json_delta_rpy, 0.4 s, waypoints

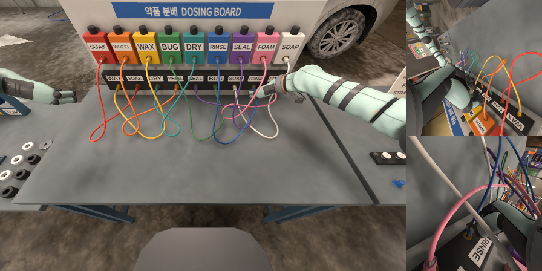R 685 -227 918, 83 4 -55, -23 93 -28, 3, tips 18 38 102, 14 56 93, 2 53 107. L 471 349 1076, 81 1 -59, 18 95 27, 0, tips 14 -31 91, 15 -47 91, 5 -37 62. Base. Head 0 45. Camera 153 1 1329, 59 0 -81, 0 -100 0

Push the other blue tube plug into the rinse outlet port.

{"right": {"position": {"x": 10.2, "y": -2.9, "z": -0.4}, "rotation": {"roll": 0.1, "pitch": 0.0, "yaw": -0.6}, "grip": 0.00, "thumb": {"thumb_x": -0.9, "thumb_y": 27.7, "thumb_z": -19.2}, "index": {"index_x": 1.5, "index_y": -11.1, "index_z": -3.6}, "middle": {"middle_x": 1.3, "middle_y": -11.7, "middle_z": -4.7}}, "left": {"position": {"x": 0.9, "y": 0.1, "z": -0.8}, "rotation": {"roll": 0.2, "pitch": 0.7, "yaw": -0.1}, "thumb": {"thumb_x": -0.2, "thumb_y": 0.2, "thumb_z": 0.1}, "index": {"index_x": -0.1, "index_y": -0.2, "index_z": 0.1}, "middle": {"middle_x": -0.1, "middle_y": -0.1, "middle_z": -0.8}}, "base": {"forward": -0.1, "left": -0.8, "turn_left": 0.0}, "head": {"pan": -0.2, "tilt": 0.0}}
